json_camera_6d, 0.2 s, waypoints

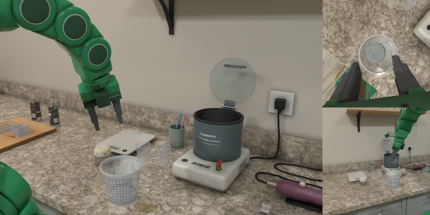R -144 36 802, 10 79 60, 93 -29 22, 53. Camera 521, -1 -96 -29
{"arm": {"position": [-0.144, 0.036, 0.802], "rotation": [-0.343, -0.539, 0.769, 0.934, -0.285, 0.217], "gripper": 0.053}}

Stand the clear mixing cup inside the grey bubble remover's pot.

{"arm": {"position": [-0.161, 0.076, 0.817], "rotation": [-0.297, -0.494, 0.817, 0.946, -0.265, 0.184], "gripper": 0.046}}
